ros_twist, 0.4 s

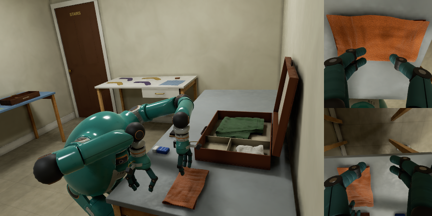R 431 -254 930, 0 -1 -100, -100 -8 1, 47, tips 0 -33 145, 12 31 147, -12 32 147. L 517 -42 901, 0 0 -100, 7 -100 0, 46, tips 0 32 145, 12 -31 147, -12 -31 146. Base. Camera 916 -888 1506, -47 82 -31, 88 46 -10

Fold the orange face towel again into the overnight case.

right_twist: {linear: {x: 0.000, y: 0.000, z: 0.000}, angular: {x: 0.00, y: 0.00, z: 0.00}}
right_gripper: {position: 0.047}
right_thumb: {thumb_x: 0.000, thumb_y: 0.000, thumb_z: 0.000}
right_index: {index_x: 0.000, index_y: 0.000, index_z: 0.000}
right_middle: {middle_x: 0.000, middle_y: 0.000, middle_z: 0.000}
left_twist: {linear: {x: 0.011, y: -0.001, z: -0.098}, angular: {x: 0.00, y: 0.00, z: 0.00}}
left_gripper: {position: 0.046}
left_thumb: {thumb_x: 0.000, thumb_y: 0.000, thumb_z: 0.000}
left_index: {index_x: 0.000, index_y: 0.000, index_z: 0.000}
left_middle: {middle_x: 0.000, middle_y: 0.000, middle_z: 0.000}
cmd_vel: {linear: {x: 0.000, y: 0.000}, angular: {z: 0.000}}
